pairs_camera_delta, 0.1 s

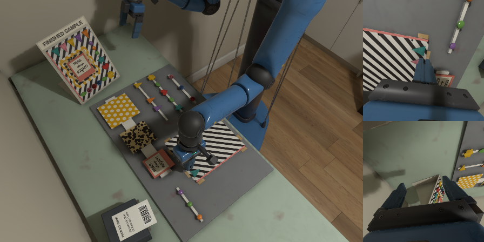R -222 -391 1125, -30 68 67, 59 68 -43, 94. L 23 150 906, -2 63 77, -80 45 -39, 4. Base. Camera 1692, 0 -54 -84

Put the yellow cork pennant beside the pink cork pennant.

R: position x=+0 y=-1 z=+0 rotation rx=-0.1 ry=+0.0 rz=+0.0 | L: position x=-16 y=-31 z=+7 rotation rx=+0.5 ry=+0.1 rz=+0.0 grip=+37 | base forward=+0 left=+0 turn_left=+0.0
